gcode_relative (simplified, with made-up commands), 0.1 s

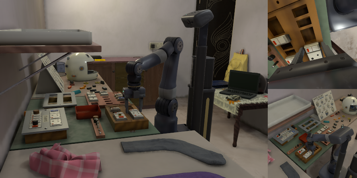R 306 148 37, 0 0 -100, -100 -3 0, 62. Base. Camera 614 1330 462, -24 -94 -25, -97 25 1

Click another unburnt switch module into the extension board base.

G91 G1 X0.7 Y-8.7 Z6.5
